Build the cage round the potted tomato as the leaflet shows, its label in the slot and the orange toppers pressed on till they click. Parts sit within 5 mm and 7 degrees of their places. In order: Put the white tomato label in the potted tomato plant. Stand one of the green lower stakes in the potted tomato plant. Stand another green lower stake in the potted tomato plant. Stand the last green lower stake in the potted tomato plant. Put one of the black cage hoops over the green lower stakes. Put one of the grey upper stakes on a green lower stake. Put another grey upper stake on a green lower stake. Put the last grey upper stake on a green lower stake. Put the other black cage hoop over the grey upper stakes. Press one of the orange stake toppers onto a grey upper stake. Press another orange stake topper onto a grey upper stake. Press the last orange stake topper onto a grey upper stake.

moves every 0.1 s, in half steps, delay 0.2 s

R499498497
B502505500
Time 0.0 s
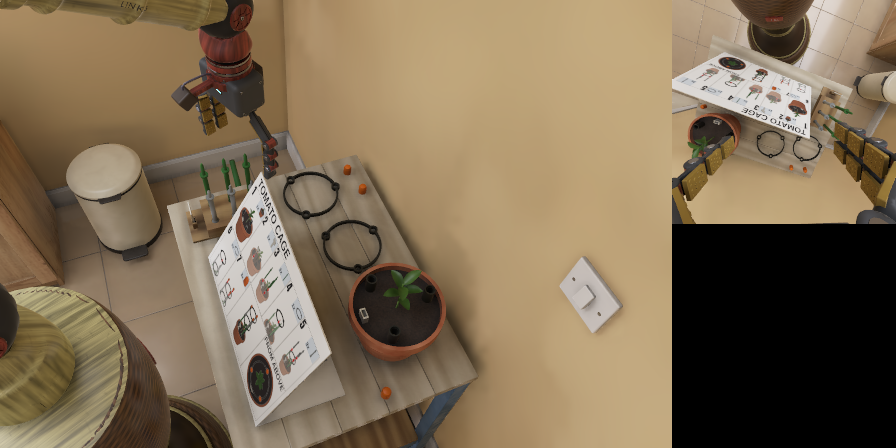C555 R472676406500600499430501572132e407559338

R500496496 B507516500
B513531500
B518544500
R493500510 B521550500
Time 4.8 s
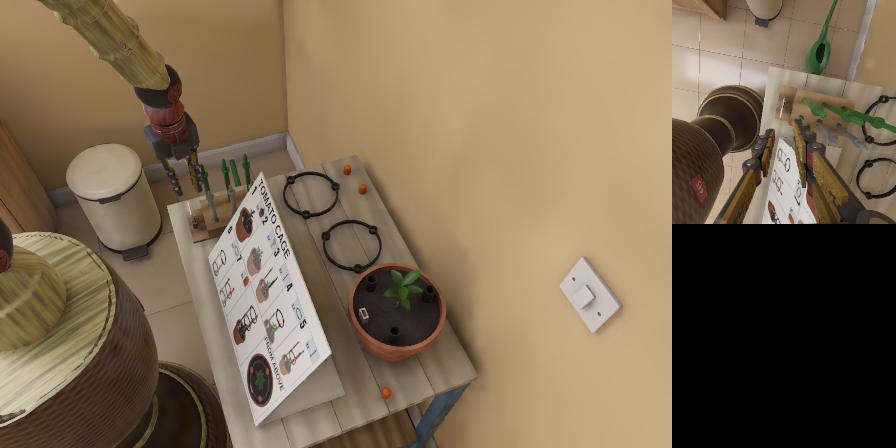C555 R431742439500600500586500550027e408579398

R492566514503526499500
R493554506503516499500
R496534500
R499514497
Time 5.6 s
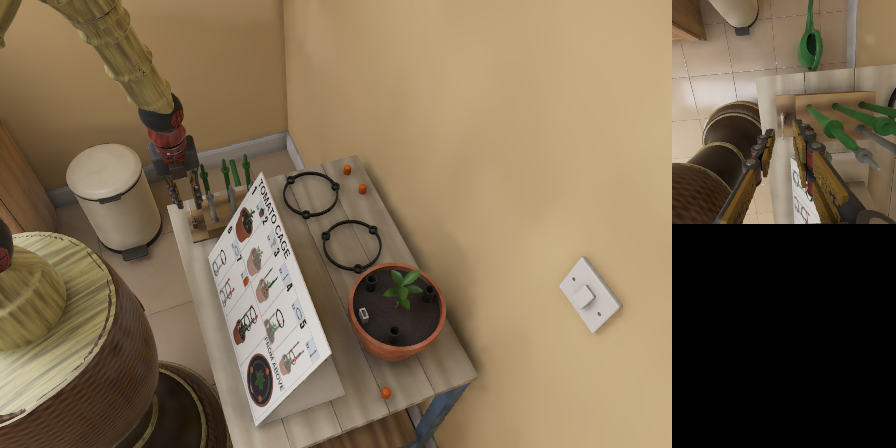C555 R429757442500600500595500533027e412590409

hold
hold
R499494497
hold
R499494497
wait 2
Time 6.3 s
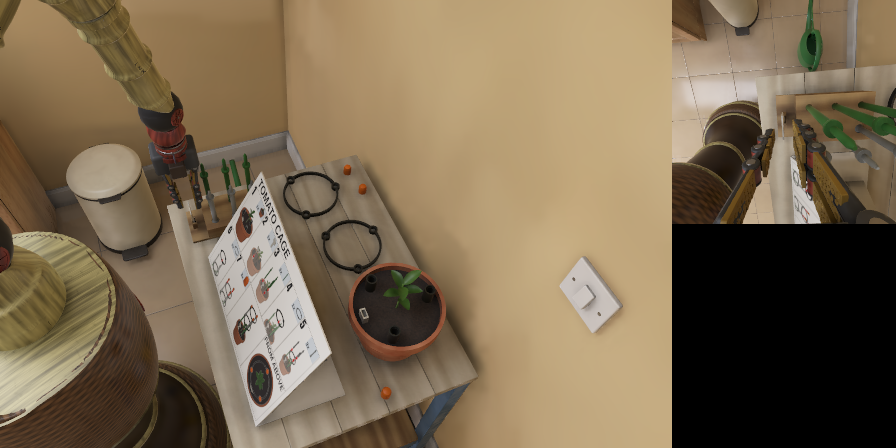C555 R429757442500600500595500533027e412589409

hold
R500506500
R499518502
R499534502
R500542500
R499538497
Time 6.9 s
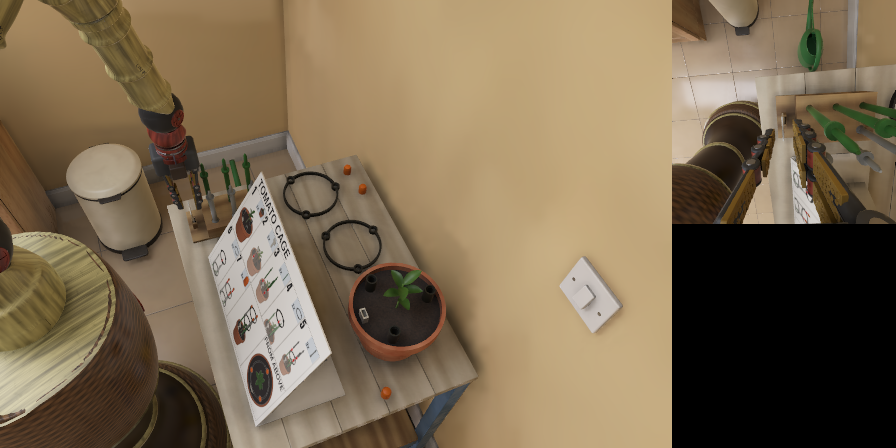C555 R429760442500600500594500533027e413592411

R499524497
R499510497
hold
hold
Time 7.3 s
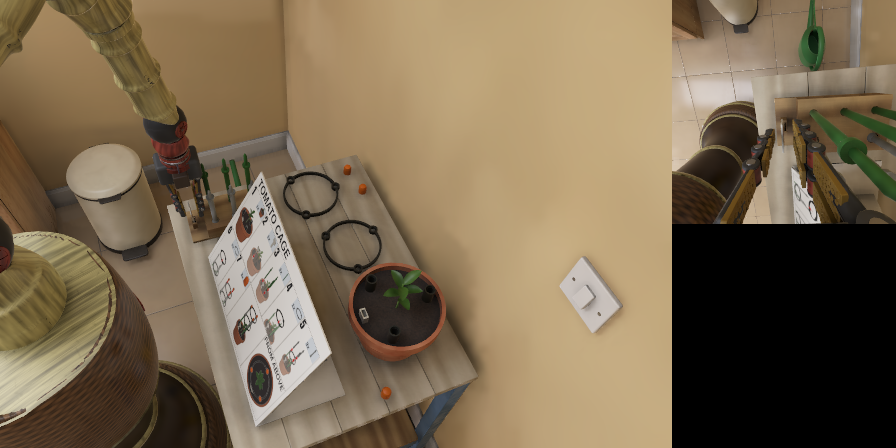C555 R429767443500600499594500533027e414597415

hold
R501498498500500500474
hold
hold
R499496497
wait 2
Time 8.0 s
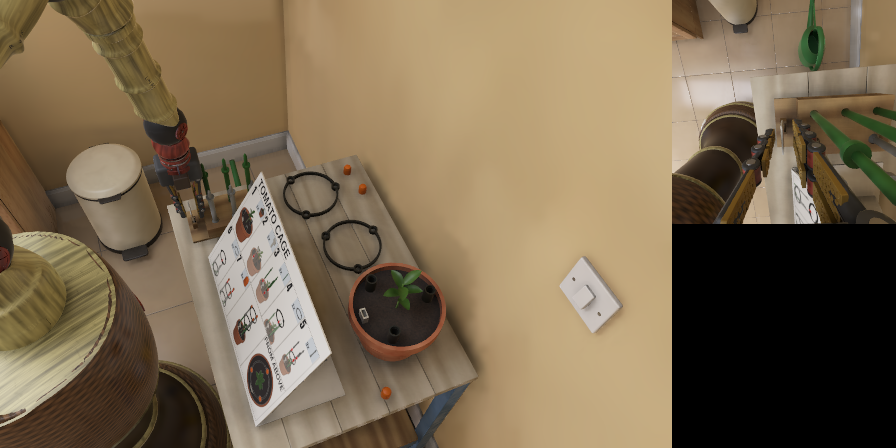C555 R429767443500600500594500533025e414598415

hold
hold
hold
hold
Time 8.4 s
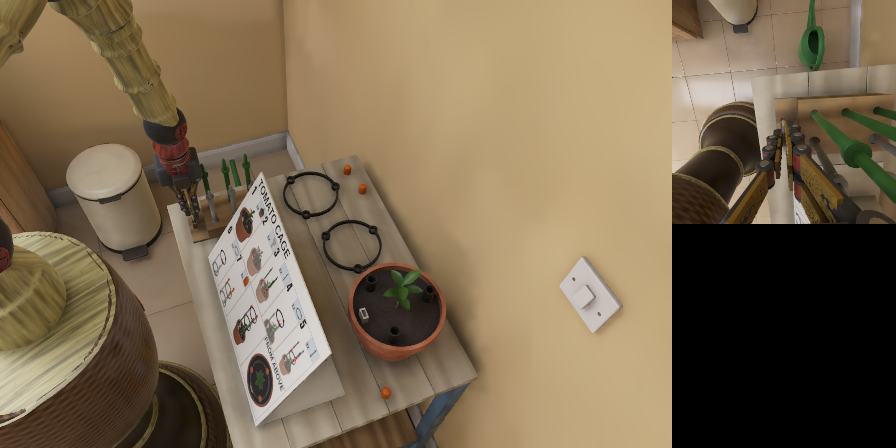C555 R428767443500600500594500533002e414597415

hold
hold
R501490498
R501476498
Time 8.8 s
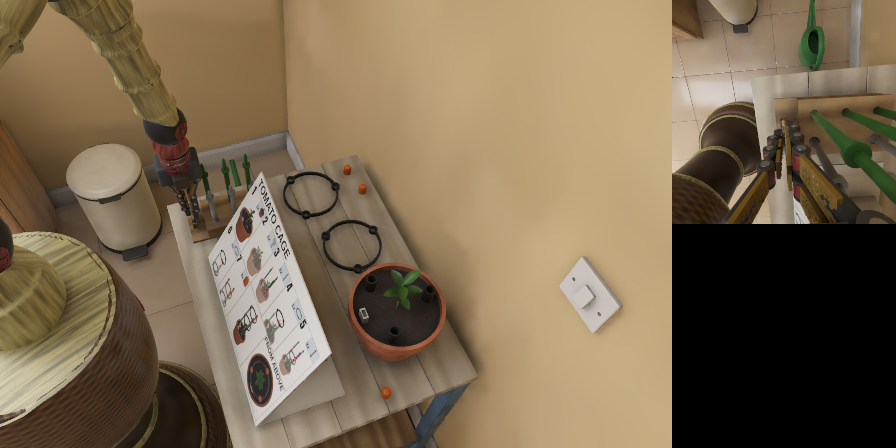C555 R428767443500600500594500533001e414597415

R502456496
R500434496
R504412491
R512394488
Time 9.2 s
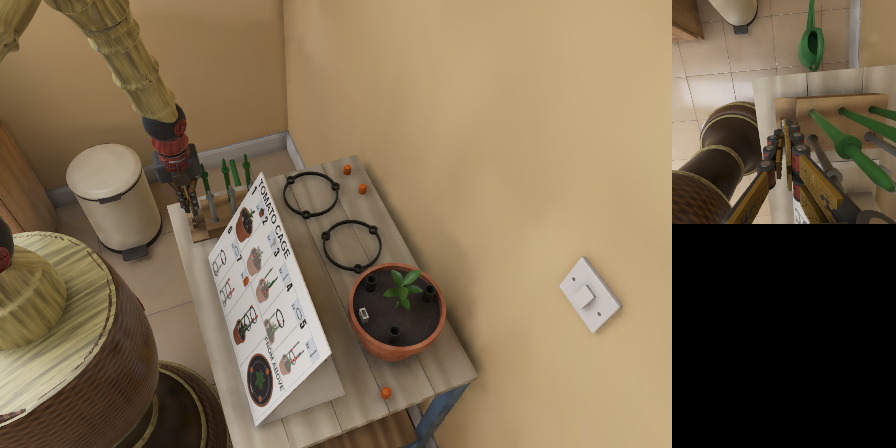C555 R429762443500600500594500533001e412592410

R522388481
R530388476
R538392469499498502500
R547394464
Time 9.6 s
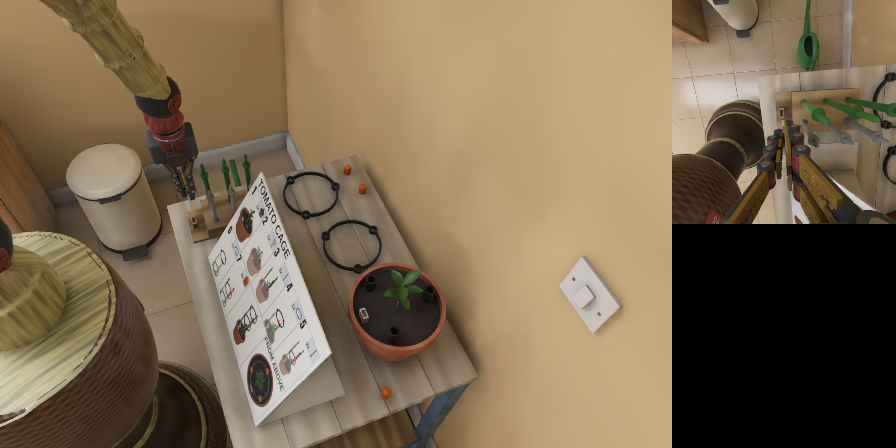C555 R431741440500600501595499533001e407577395

R552400457
R558404454
R562410449
R569416448
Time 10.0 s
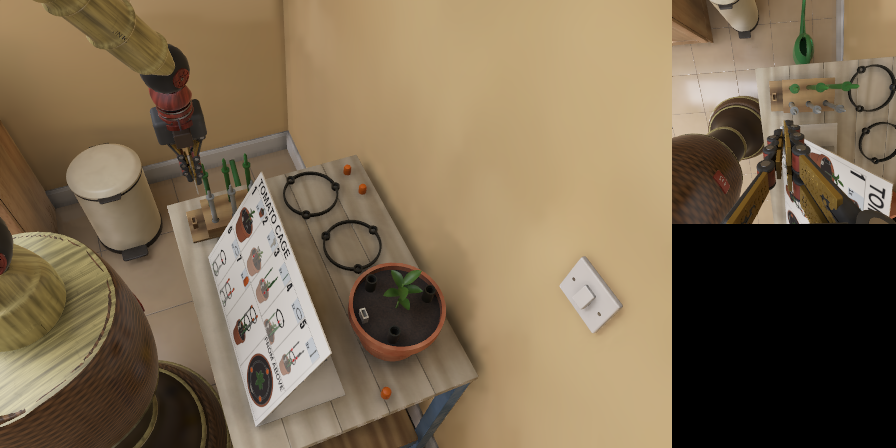C555 R440723434500600501594500533001e404569382

R574424443
R580432439
R583438436
R585446433
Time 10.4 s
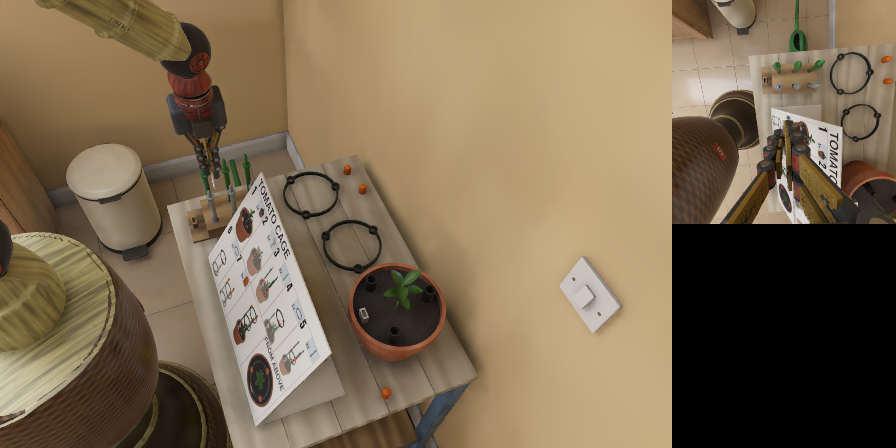C555 R455705423499600501594500533001e401563368

R588454430
R592464427
R593474428
R594484426
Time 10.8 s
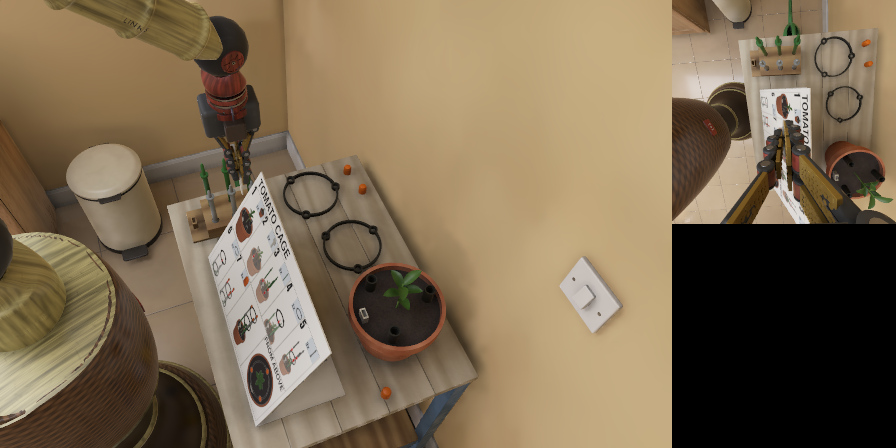C555 R472695410499600501594501533001e403562363

R594496426
R596504427497500497500
R593514428
R591524429
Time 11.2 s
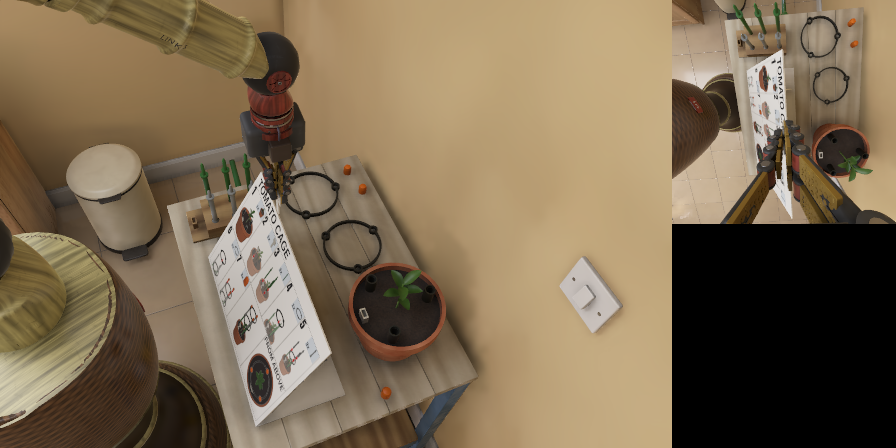C555 R491693396499600501594501533001e413564362

R588536430
R587546432
R581556435
R577566440
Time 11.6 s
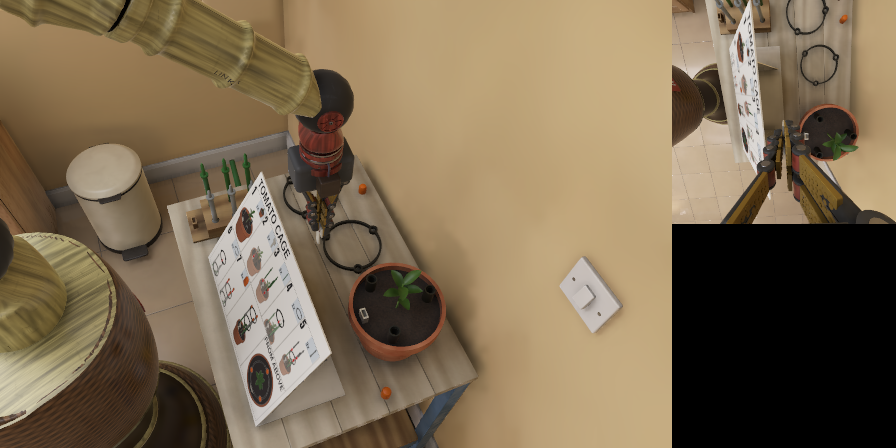C555 R507698384499600501594501533001e424568361

R567576447
R559586452
R546590461
R531586474
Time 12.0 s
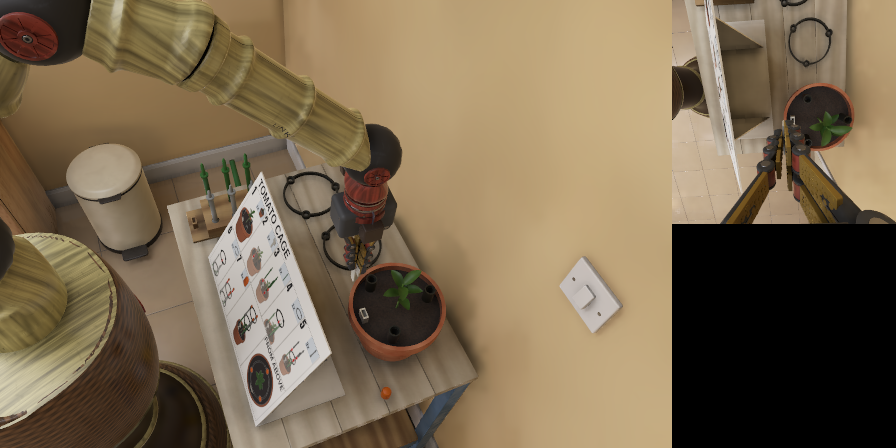C555 R523711372499600501594501533001e441577358

R517568486
R505548494
R500526496
R498510499
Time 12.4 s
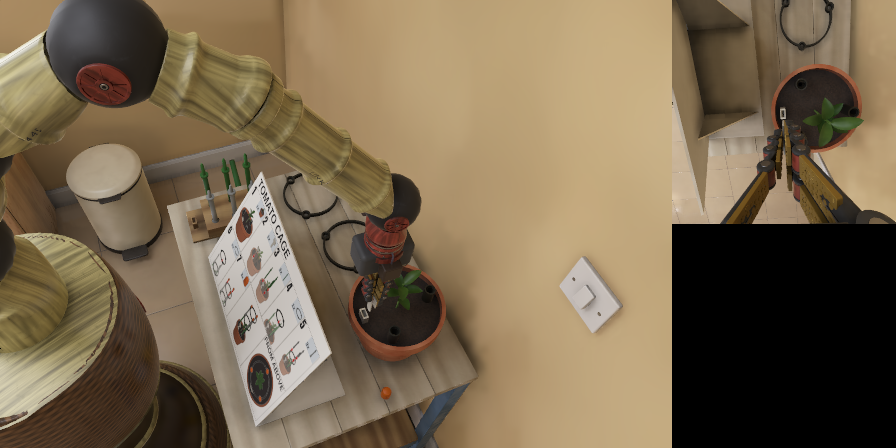C555 R530728366499600500594501533001e453587357

hold
hold
hold
hold
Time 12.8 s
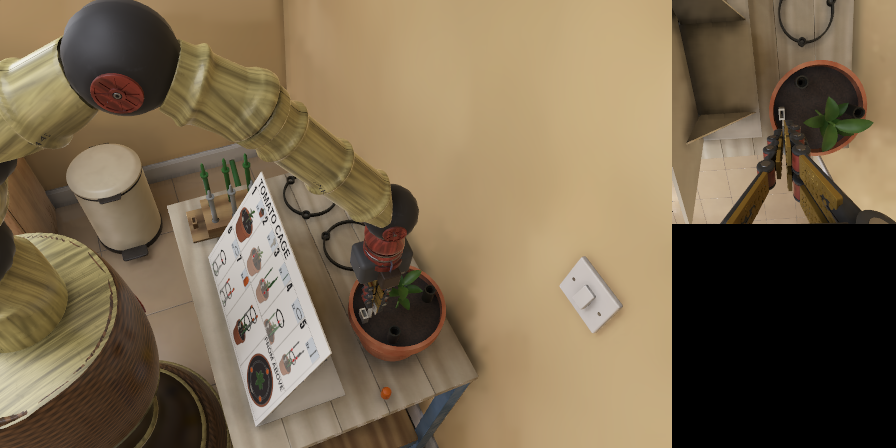C555 R530731366500600500594500533001e454589357

hold
R495496502
hold
hold
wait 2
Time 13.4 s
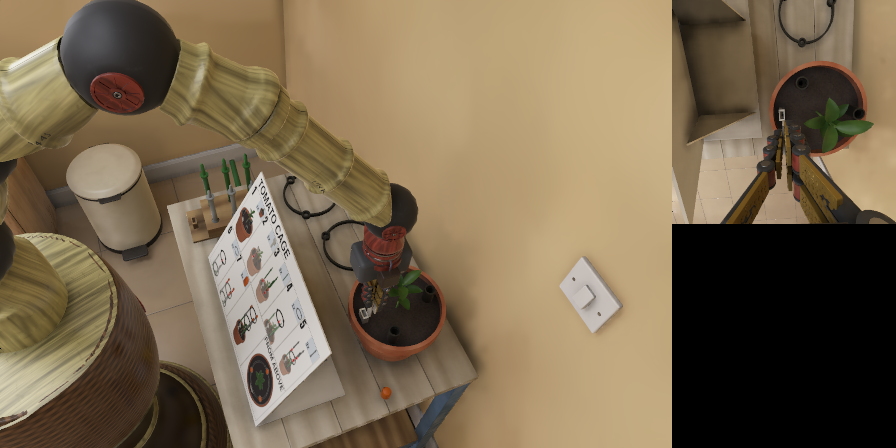C555 R530731366500600500594500533001e454589357

R497498503
R493498506
R491498509
R491498509
R492500508
R491504505
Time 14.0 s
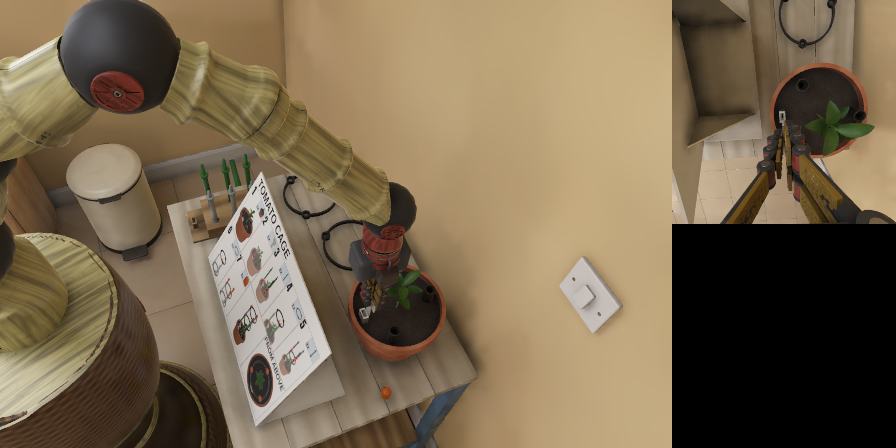C555 R530732367500600500594500533001e454589358

R494506504
R494506504
R497506503
R497508501
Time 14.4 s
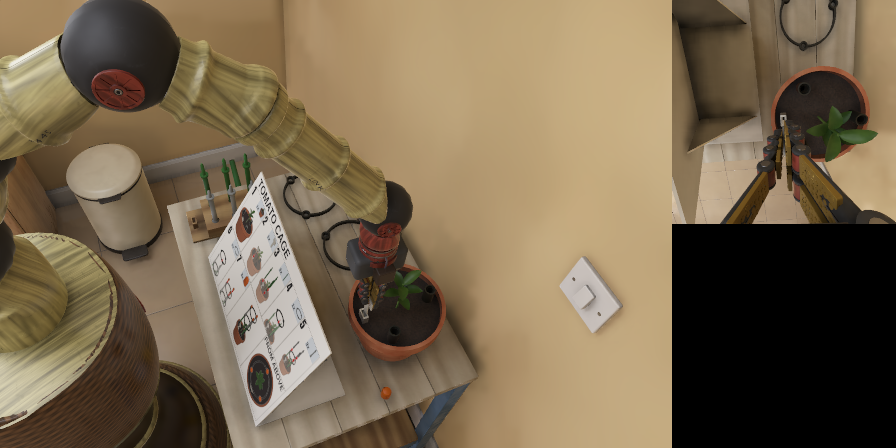C555 R529733368500600500594500533001e454590359

R497508501
R496508498
R496508498
R496508500
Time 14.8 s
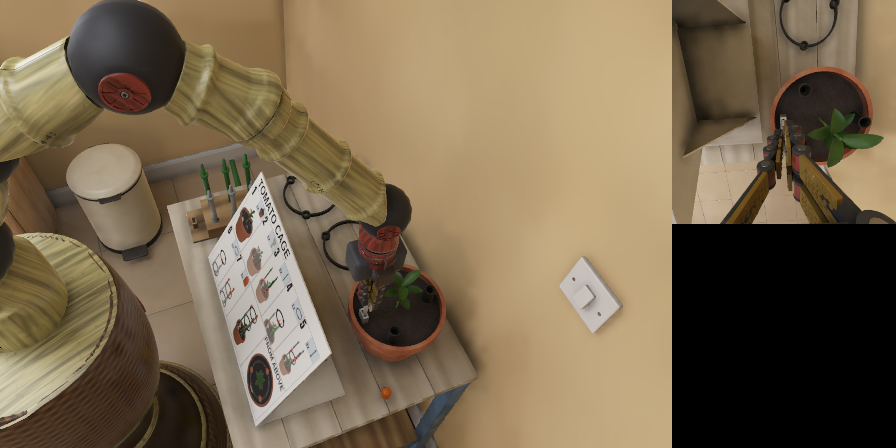C555 R529735369500600500594500533001e455591359

R497508501
R498508499
R498508499
R498506499
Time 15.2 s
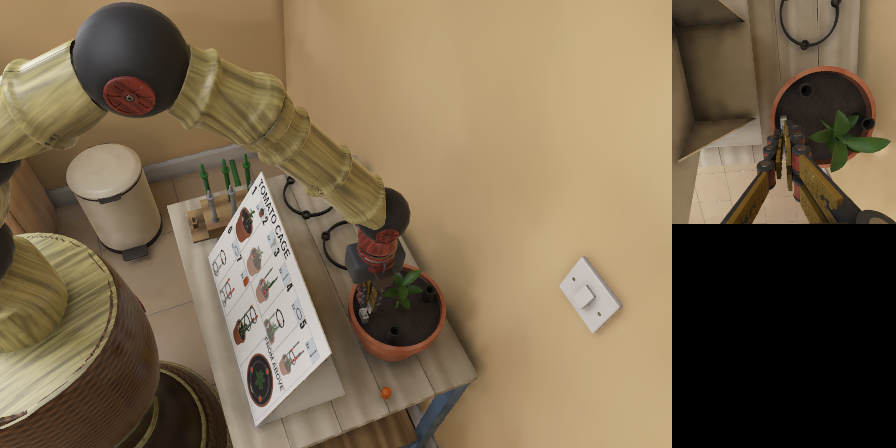C555 R528738369500600500594500533001e456592359

R497508501
R497508501
R497508501
R498504499
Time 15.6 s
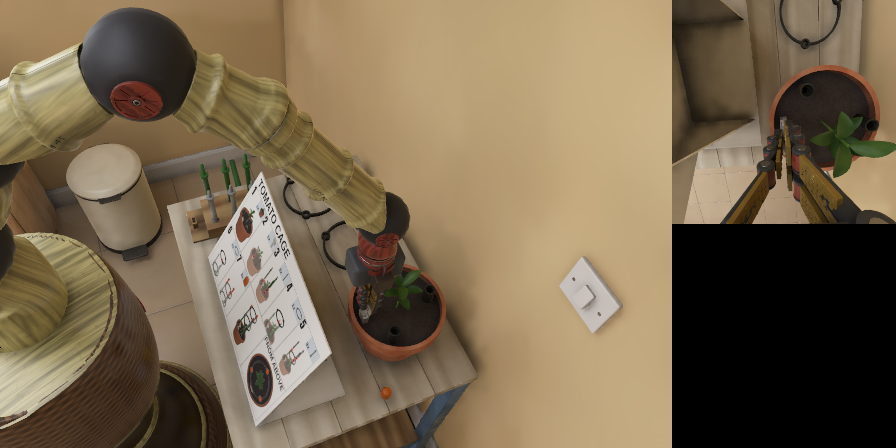C555 R528740369500600500594500533001e458593359

hold
hold
R497496501
hold
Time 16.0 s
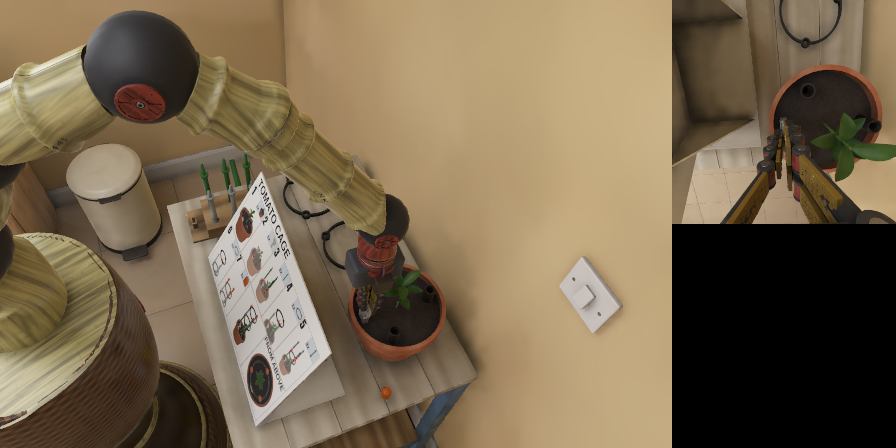C555 R528741369500600500594500533001e458594359

hold
hold
R498496499500500500528
hold
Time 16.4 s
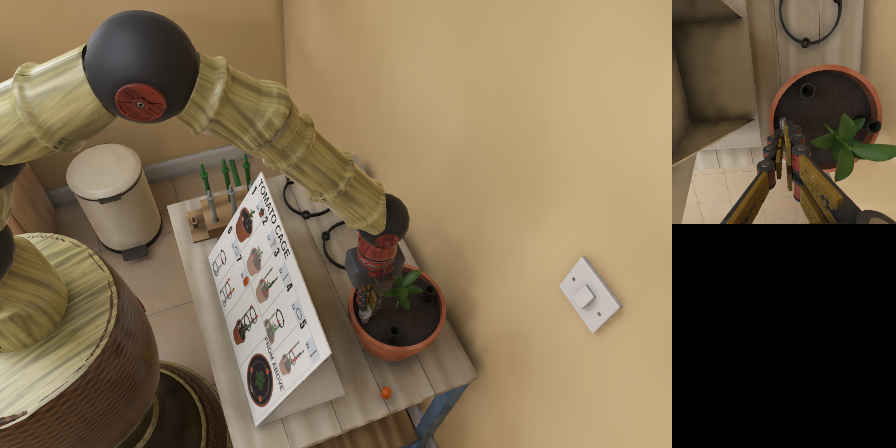C555 R528741369500600500594500533001e458594359

hold
hold
hold
hold
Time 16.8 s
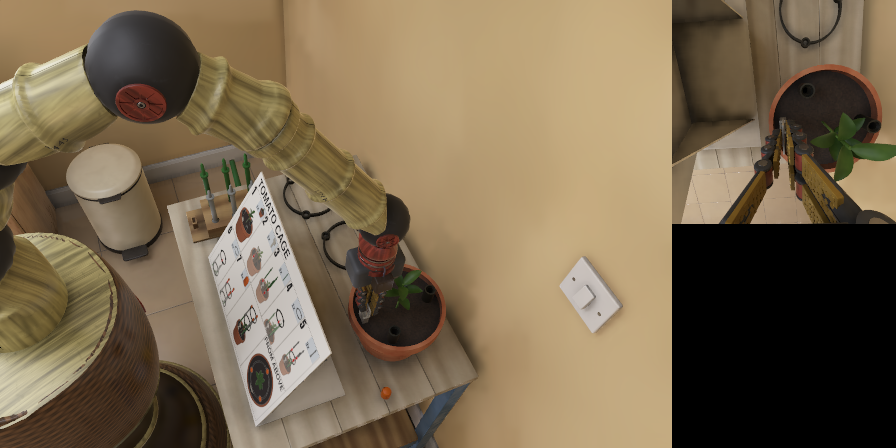C555 R529741369500600500594500533014e458594359

hold
hold
R496492500
R496482500
